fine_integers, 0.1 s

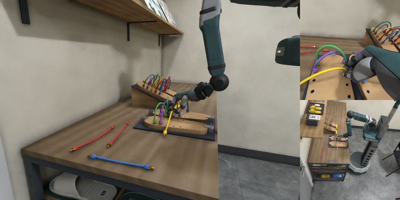R 506 107 52, 32 46 -83, 91 -40 12, 0, tips 18 39 124, 26 52 126, 10 56 127. Base. Camera 218 822 307, 48 -84 -25, -87 -50 1
50631,10692,5193,-23259,-15820,-8031,32,1811,3859,12411,2634,5192,12598,969,5591,12690,0,0,0

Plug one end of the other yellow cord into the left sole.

50588,10684,3569,-23312,-15836,-7618,0,1907,6794,11021,1973,3584,11889,474,3836,11754,5,0,2
